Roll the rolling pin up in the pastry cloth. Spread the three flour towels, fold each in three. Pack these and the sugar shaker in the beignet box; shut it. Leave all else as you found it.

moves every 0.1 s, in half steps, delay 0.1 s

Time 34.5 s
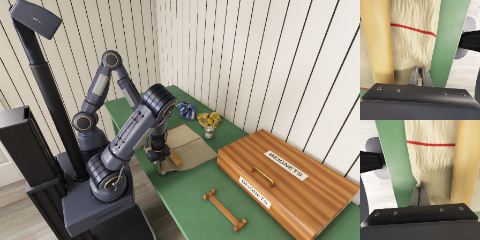C534 R470701435500600500585500553002e481577392 L446701478500600500416500446009e412574496

hold
hold
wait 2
R503496500498500501500 L500494500497500502500
R506488501496500505500 L502486503496500505500
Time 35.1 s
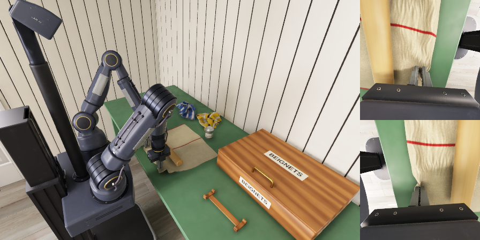C534 R470701435500600500585500553002e481577392 L446701478500600500416500446009e412574496

R507480503495500506500 L504480505497500507500
R505478504495500506500 L504478502496502508500
R505478504496500505500 L501478502495502506497
R507478503496500508500 L502480503495500506500
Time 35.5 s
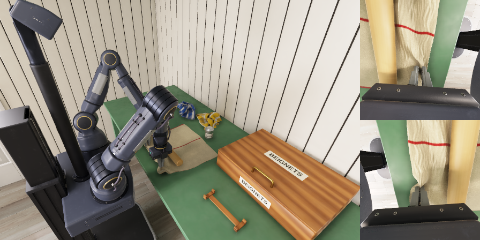C534 R472697436496600497585505553002e482578389 L447697479495600497415495447009e409574499

R509478506495500511500 L506480505494500509500
R513480508494500512500 L513480508494500512500
R517482510492500513500 L515482511492500513500
R517482510491500514500 L515482511492500513500
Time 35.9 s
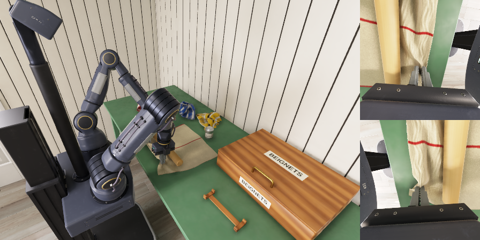C534 R474693437489599493584513553002e484579386 L449693480489599493416487447008e408575502

R517480510489500513500 L514480509492500513500
R516480508493500510500 L513482508494500512500
R509488506496500508500 L506488505496500508500
L501496502500500503497
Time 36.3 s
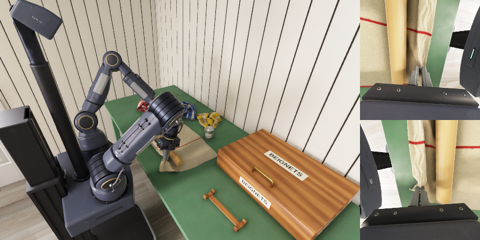C534 R478689439479597487582524551002e487582387 L453689482479597487418476448003e410578505

L499498498500500500500
hold
hold
hold
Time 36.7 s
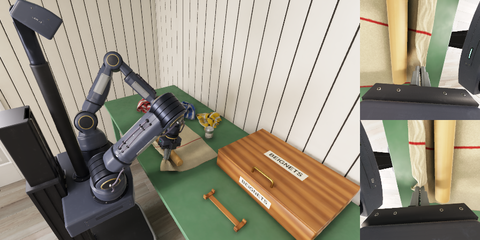C534 R478688440478597486582526551002e488582387 L453688482478597486418474449003e410578505

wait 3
L497500500
hold
L497500500
hold
hold
